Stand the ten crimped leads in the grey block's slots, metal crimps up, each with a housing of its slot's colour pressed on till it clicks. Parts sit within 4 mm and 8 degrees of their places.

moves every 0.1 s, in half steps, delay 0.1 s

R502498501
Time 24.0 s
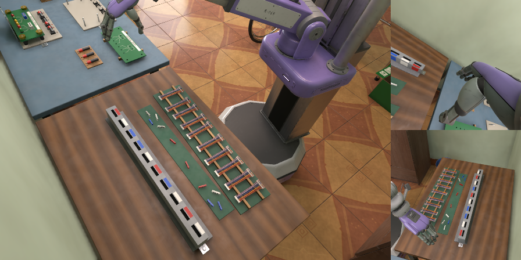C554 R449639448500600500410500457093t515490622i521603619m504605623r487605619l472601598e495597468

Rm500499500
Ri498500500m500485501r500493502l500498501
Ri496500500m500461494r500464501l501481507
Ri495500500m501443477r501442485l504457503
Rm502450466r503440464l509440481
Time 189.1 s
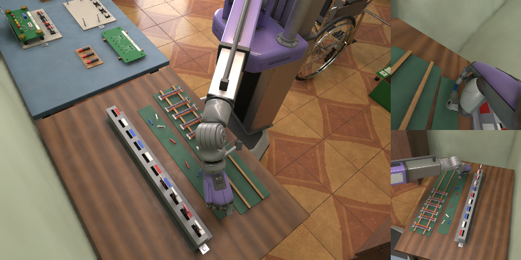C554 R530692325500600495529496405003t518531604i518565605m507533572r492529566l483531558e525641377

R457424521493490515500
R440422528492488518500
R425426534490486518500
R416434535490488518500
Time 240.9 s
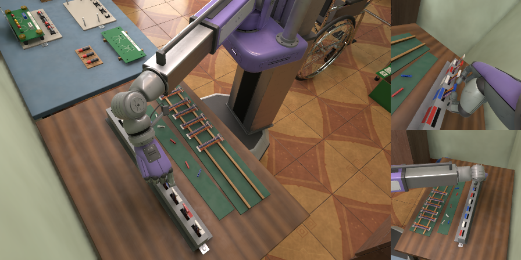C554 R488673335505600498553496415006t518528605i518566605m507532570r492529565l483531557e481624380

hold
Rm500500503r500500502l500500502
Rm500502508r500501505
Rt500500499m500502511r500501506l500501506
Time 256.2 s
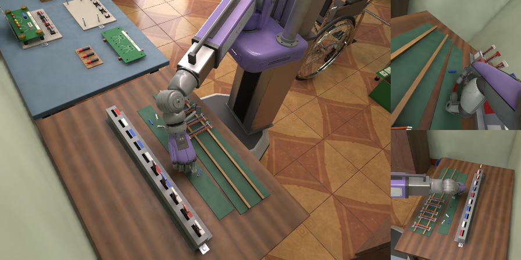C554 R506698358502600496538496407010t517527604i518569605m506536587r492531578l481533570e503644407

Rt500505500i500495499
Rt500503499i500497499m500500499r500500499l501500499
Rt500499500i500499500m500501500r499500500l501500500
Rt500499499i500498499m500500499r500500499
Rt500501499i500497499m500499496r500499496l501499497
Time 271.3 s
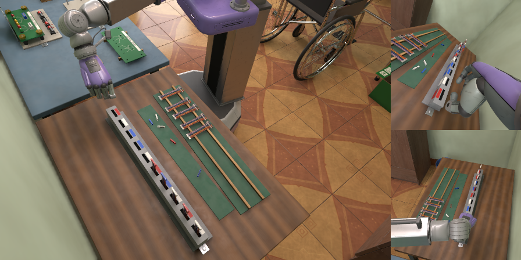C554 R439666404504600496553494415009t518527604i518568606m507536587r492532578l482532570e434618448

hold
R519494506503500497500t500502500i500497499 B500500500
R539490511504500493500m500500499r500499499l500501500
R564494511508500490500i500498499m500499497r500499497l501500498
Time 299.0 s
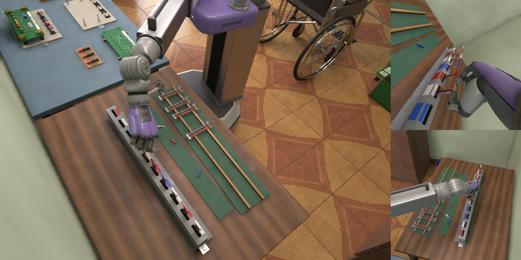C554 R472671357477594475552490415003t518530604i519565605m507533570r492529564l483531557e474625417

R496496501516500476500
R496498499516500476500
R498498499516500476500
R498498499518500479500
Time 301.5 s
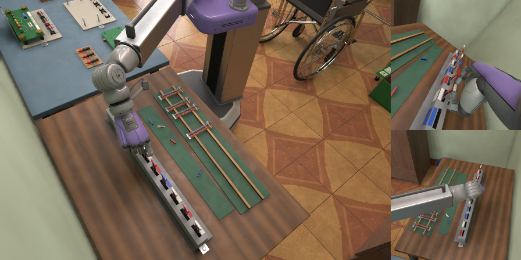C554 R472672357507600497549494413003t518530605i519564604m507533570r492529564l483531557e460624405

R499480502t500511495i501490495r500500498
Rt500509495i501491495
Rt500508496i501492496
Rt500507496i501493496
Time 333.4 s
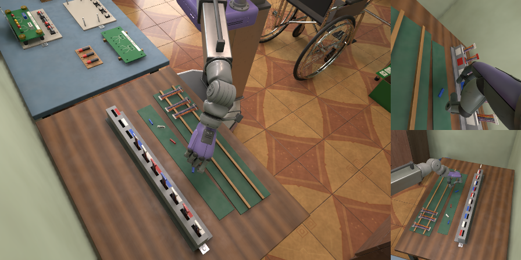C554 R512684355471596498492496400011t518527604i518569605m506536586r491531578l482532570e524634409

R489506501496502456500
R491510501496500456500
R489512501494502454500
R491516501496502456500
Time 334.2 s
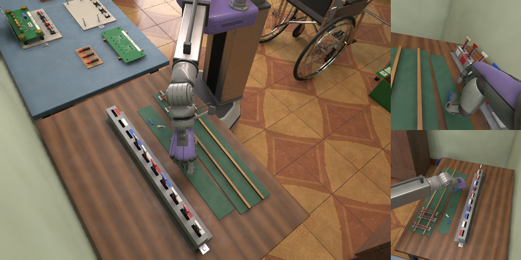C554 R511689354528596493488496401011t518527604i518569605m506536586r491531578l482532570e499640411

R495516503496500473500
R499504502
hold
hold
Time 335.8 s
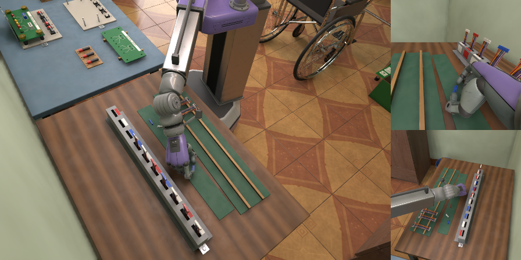C554 R511697355546588491488496401011t518527604i518569605m506536586r491531578l482532570e492651412

hold
hold
Rt500502500i500498500
Rt500505500i500495499
Rt500503499i500497499m500500499r500500498l501500500
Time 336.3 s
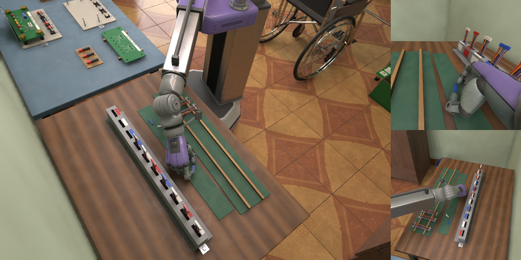C554 R511698355546588491488496401009t517528604i518568605m506536586r491531578l482532570e492652412

Rt500500499i500499500m500500501r500500499l500501501
Rt500498500
Rt500501500i500497499m500499499r500499498l500500499
Rm500498496r500499496l501499497
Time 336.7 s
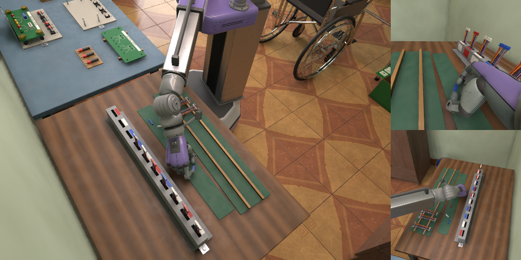C554 R511698355546588491488496401007t518529604i518565605m506536587r491532578l482532570e492652412

Rt500502499i500496499m500498496r500499496l501499496
Rt500502499m500498496r500499496l501499496
Rm500499496r500499496l501500497
Rr500499496
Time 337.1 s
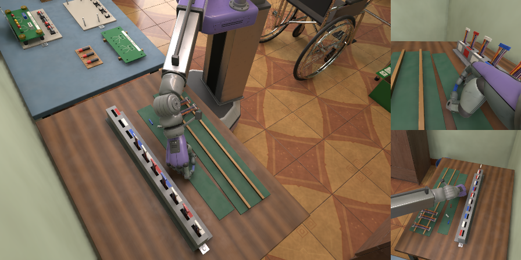C554 R511698355546588491488496401004t518530604i518564605m507534582r492530574l482531565e492652412

Rm500500498
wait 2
R500494500
R500488500
R499472502
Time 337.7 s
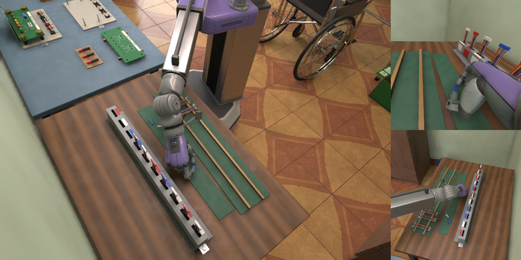C554 R511698355546588491488496401004t518530604i518565605m507534580r492530571l482531564e492652412

R501458503
R499464502i501496498m500500498r500500498l501500500
hold
R499496502
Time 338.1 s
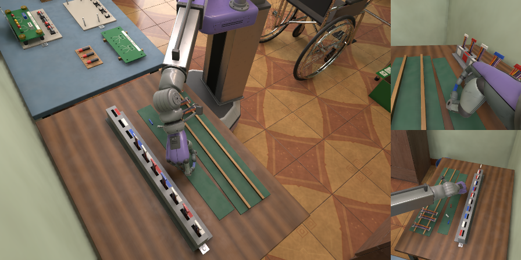C554 R511692355546588491488496401004t518530604i518565605m507534579r492530571l483531563e492647412

Rr500500498l501500500
hold
R501490503501500504500t499502499m500500499l501500500
R503476503500498513500r500500498l501500500
R507464504501496523500
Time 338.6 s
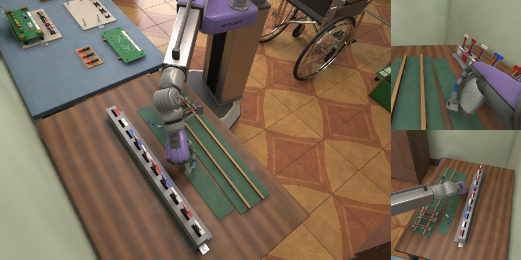C554 R511691355545589492488497401004t518530604i518565605m507534577r492530570l483531563e492646412

R509462503502494532500r499500498l501500499
R510468501504494537500m500500499r499500498
R506472500503494541500
R506478500501494540500
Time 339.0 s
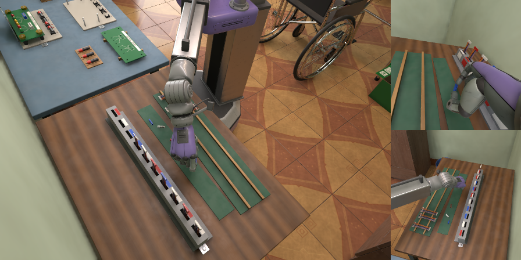C554 R512685355525597494493496400004t517530604i518565605m507534577r492529569l483531561e499638412

R504482501501494540500
R504488499501494540500
R503492499501494542500
R504498499501494542500
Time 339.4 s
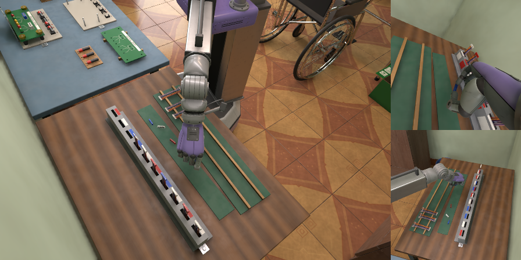C554 R512683355499600496498496400004t517530604i518565605m507534576r492529569l483531561e509632411

R503500499501494540500
R503504499499494540500
R501508498499494540500
R502514501499494542500
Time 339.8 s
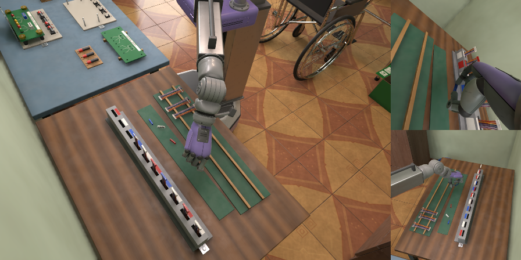C554 R511683354472596495503496400004t517530604i518565605m507534576r492529569l483531561e519633410

R500516500499494542500
R503520499497494541500
R500522500497494541500
R502526501497494541500
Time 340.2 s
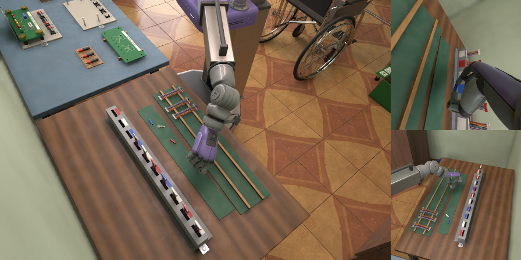C554 R511686354450586493507496400004t517530604i518565605m507534576r492529569l483531561e528639410

R502528501497494539500
R504532501497494539500
R502532501496496537500
R502524501497496528500
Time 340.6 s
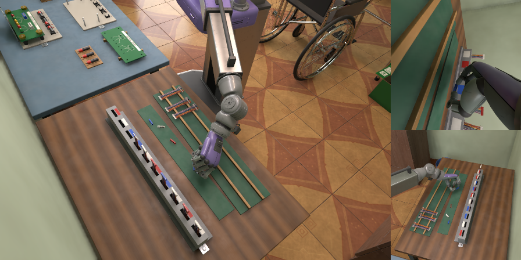C554 R510692354427568489513497401004t517530604i518565605m507534576r492529569l483531561e536650411

R501514503499498516500
R499502502
hold
hold
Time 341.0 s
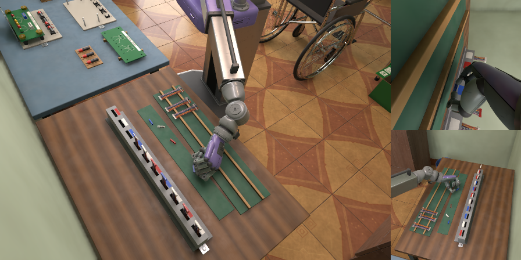C554 R510694354421560487514498401004t517530604i518565605m507534576r492529569l483531561e540656412

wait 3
R497504501
R497510501
R497512501
R499510502
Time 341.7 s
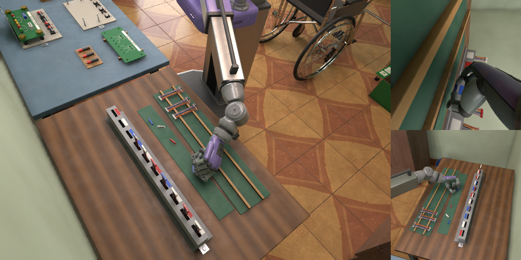C554 R510696354421560487514498401004t517530604i518565605m507534576r492529569l483531561e540657412

hold
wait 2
R499498502
Rt501501499l501500501
Ri500497498m500500502r499500500l501500502
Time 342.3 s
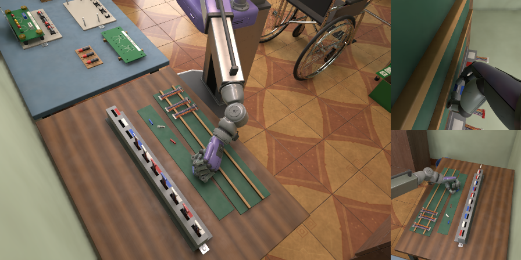C554 R510697354421560487514498401004t517530604i518565605m507534576r492529569l483531561e540658412

R499500502i500498499r500500501l500500502
Rt499500500i500499500m500500501r500501500l500500501
Ri500501500m500500499r500500499l500500499
Rt499499500i500501500
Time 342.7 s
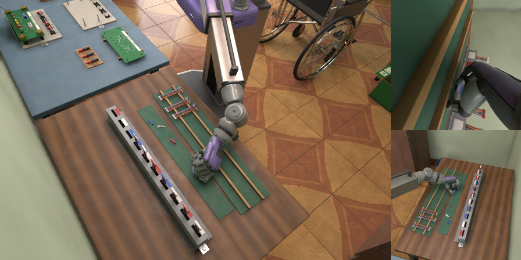C554 R510697354421560487514498401004t518530604i518565605m507534578r492530570l482531563e540659412

Rt500498500
Rt500498500i500502500
Rt500498500i500502500m500500501r500500501l501500502
R502496501
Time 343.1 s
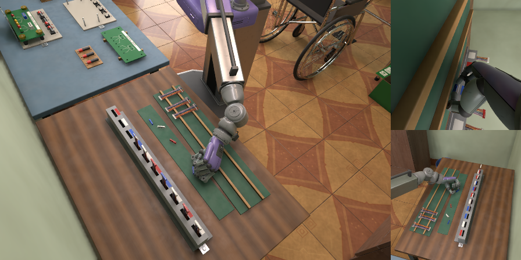C554 R510697354421560487514498401006t517528604i518566605m507534577r492529569l482530561e540659412

hold
R506492502m500501503r500500502l500501502
R509488503t500501500m500502506r500501503l500501504
R511472504m499502507r500501503l500502504
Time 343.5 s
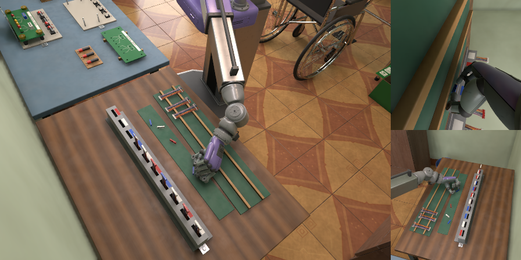C554 R511697354421560487514498401008t517527604i518567605m507534578r492530571l482530563e540658412

R509460503r500501503l500502504
R503466503r499501503l500501502
Rm500501502r499501503l500500502
R499496502
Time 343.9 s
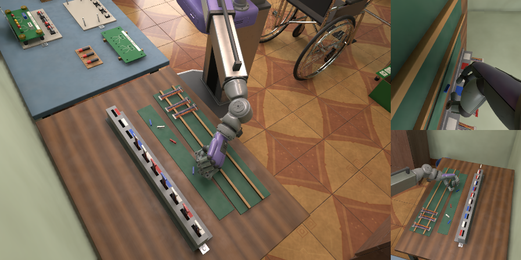C554 R513692354421560487514498401008t517528604i518568605m506536585r492531575l482532567e542653412

Rl500500502
hold
hold
Rl501500501
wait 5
R497486501500502487500t500498500i499501500
R496474501502504475500
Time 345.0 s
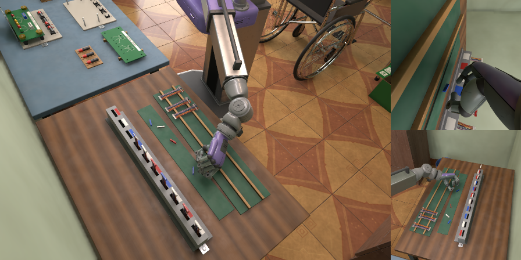C554 R513691354421560487514498401008t517528604i518568605m506536586r491532578l482532570e542653412

R494470500501506465500
R492474497503508461500
R491480497503508459500
R491486497503508459500
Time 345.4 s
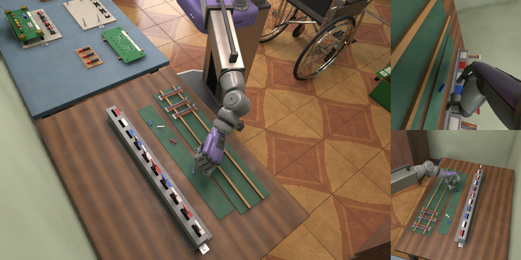C554 R512687354434575491510497401011t517527604i517569605m506536586r491532578l482532570e536644411

R489492501501508458500
R490498499499508458500
R488502498499508458500
R490508499499508458500
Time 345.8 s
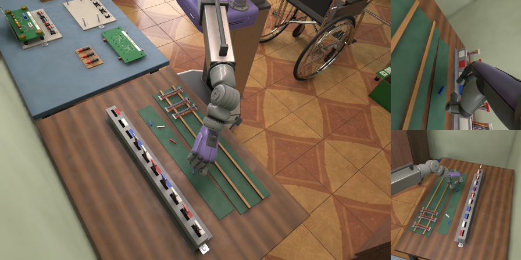C554 R511686353457590495504496400011t517526604i517569605m506536586r491532578l482532570e527638409

R489512501499508458500
R491516501499508460500
R489520501498508461500
R491522501498508463500
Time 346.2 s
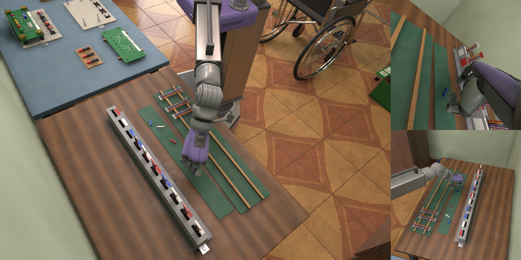C554 R511689353483598496497496400011t517526604i517569605m506536586r491532578l482532570e516637408

R493514502498506474500
hold
hold
hold
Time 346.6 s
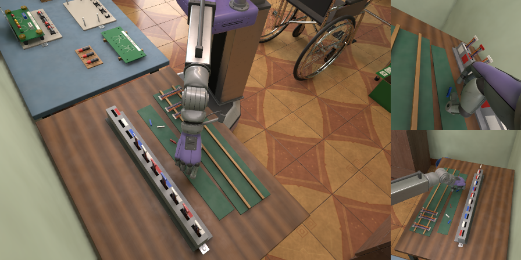C554 R510692353500600496492496400011t517526604i517569605m506536586r491532578l482532570e510640409

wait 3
R503502503500498500500
R505508504500496500500
R505514504
R501516503
R499518502
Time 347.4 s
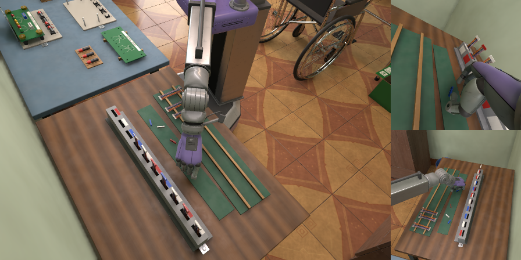C554 R511694353500600496494496400011t517526604i517569605m506536586r491532578l482532570e510642409

R499518502
R499514502
hold
R499502502
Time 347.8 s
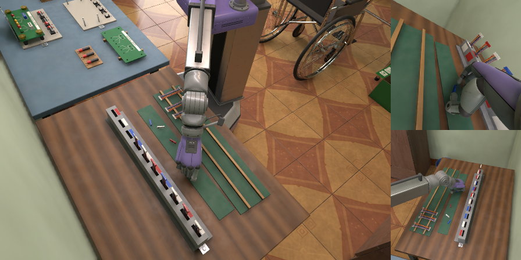C554 R511698353500600496494496400011t517526604i517569605m506536586r491532578l482532570e510645409

Rt500502500i500498500
Rt500505500i501495500
Rt500502499i500498499r500499499
Rt500500499i500499500
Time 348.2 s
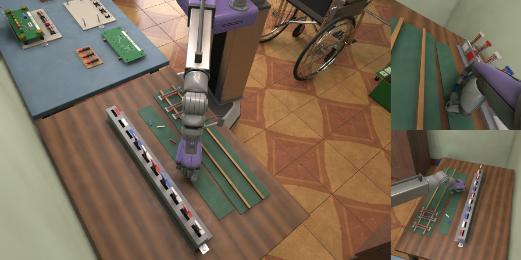C554 R511698353500600496494496400008t517528604i518567605m506536586r491532578l482532570e510645409

Rt500500499i500498499
Rt500502499i500496498m500498496r500499496l501500497
Rl501499496
R499496502t501503499i501497499m500498496r500499496
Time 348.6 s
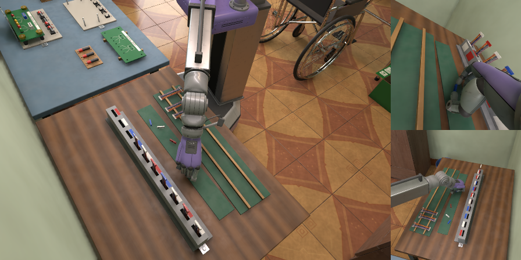C554 R511698353500600496494496400006t517529603i518564604m506536585r491531577l482532569e510645409

Rm500498496r500499496l501499496
R499496502t500503499m500499496r500499496
Rt499502499m500499496r500499496l501500497
Ri500496499m500500497r500499496
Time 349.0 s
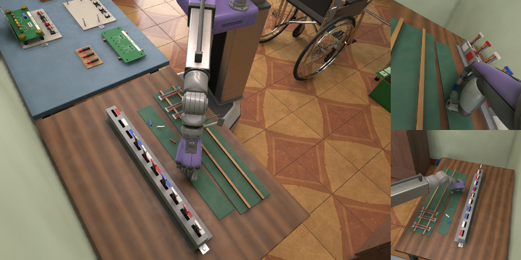C554 R511698353500600496494496400004t518530604i519565605m506533580r491530573l483530564e510645409

Rm500500497
hold
R500496500t500504498i501494497r500500497
R500492500t500506497i502491496m500499498l501500499
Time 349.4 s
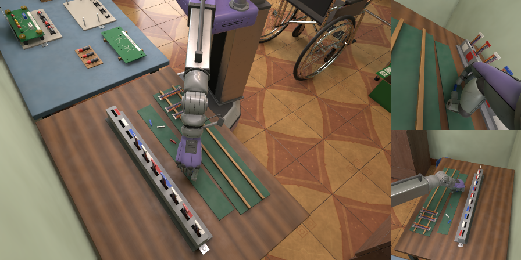C554 R511698353500600496494496400004t518530604i518565605m506533576r491529570l483530562e510645409

R499480502499498502500m501499496r500500496l501500498
R496464505499496504500t500507497i501490495r500500496l501500497
R489448509500490506500i501491495m500500497r500500496
R477434513499484510500i501491496m500500498r500500496
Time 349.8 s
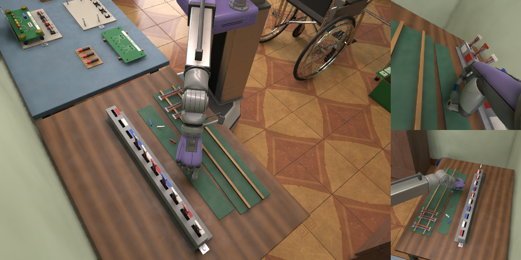C554 R511695353499600495495495400003t518530604i519565605m507532573r492529568l483530559e510642409

R460424520497478514500i502492496m500500498l500501499
R441420531496474518500t500506497
R424424538496472520500
R414432543496470520500
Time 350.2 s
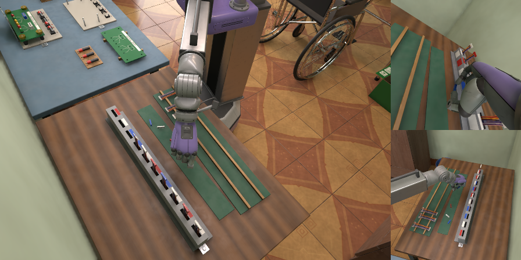C554 R503681357491599493509494401003t518530604i519564605m507532570r492529564l483531557e504631413

R408444543494472519500t500505497i501493496
R406454540494472519500
R410464537492474516500
R416474531492474516500
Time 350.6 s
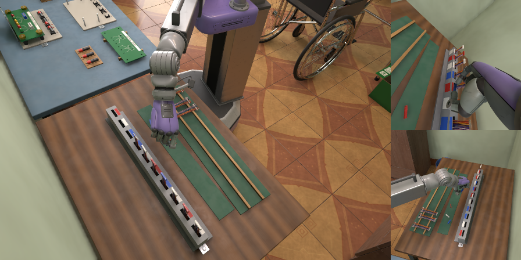C554 R486670364480597486529493404003t518530604i519564605m507532570r492529564l483531556e489622422

R424482525493474515500
R437492517493476515500
R450498511491478514500
R463504502492480512500
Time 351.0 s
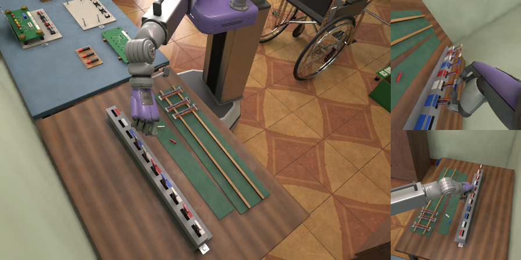C554 R471666369474594478545492411003t518530604i519564605m507532570r492529564l483531556e475620427

R475506500495486509500
hold
R497500501499498502500
hold
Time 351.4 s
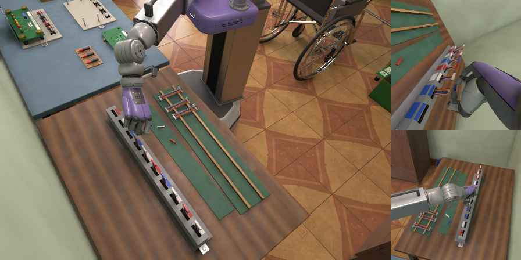C554 R465667369471591472554492417003t518530604i519564605m507532570r492529564l483531556e470622428

hold
hold
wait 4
R501506504490500511500
R503514505479502525500
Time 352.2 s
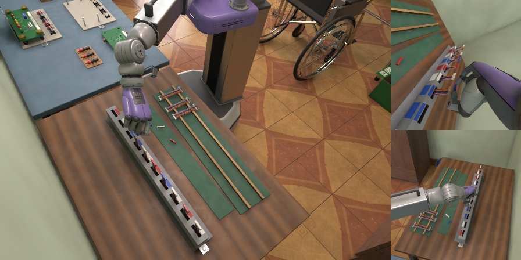C554 R465667369470591471555492417003t518530604i519564605m507532570r492529564l483531556e470622428

R504520508475502532500
R503514505475502532500
R501510503484500522500
R500504500
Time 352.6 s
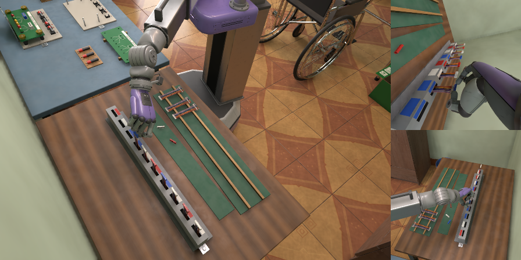C554 R465670369453578458556489418003t518530604i519564605m507532570r492529564l483531556e477629435

R496500501
R496500501
hold
R500498500
